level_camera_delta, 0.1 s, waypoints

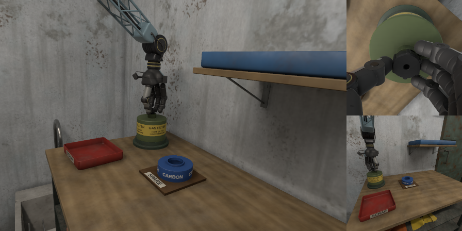R -83 210 961, 0 100 0, 40 0 92, 39, tips 0 -29 175, 30 23 176, 0 33 178, -30 23 176. Camera 379, 2 24 97, 100 -6 0

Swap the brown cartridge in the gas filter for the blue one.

R500500498499430501485t500507498i500501500m500487497r500500500
